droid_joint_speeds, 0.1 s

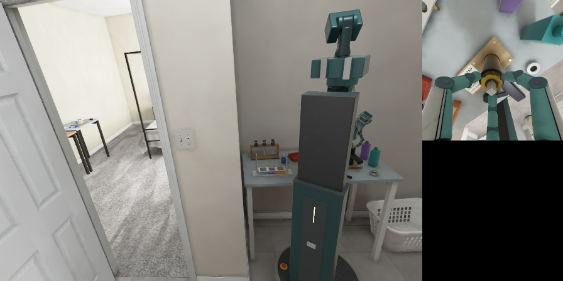R joints 7 32 70 34 -81 121, 592 -5 172, -1 -1 -100, -61 -79 1, 49, tips 0 -33 152, 28 16 152, -29 16 152. Torso joints 820. Base. Camera -1124 -257 911, 66 65 -38, 66 -74 -11

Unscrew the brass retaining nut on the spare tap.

[-0.24, -0.26, 0.44, -1.25, 0.70, 2.26, 0.71, 0.000, 0.022, 0.005, -0.020, -0.012, 0.000, 0.018, -0.010, 0.005, 0.000, 0.000, 0.000, 0.00]
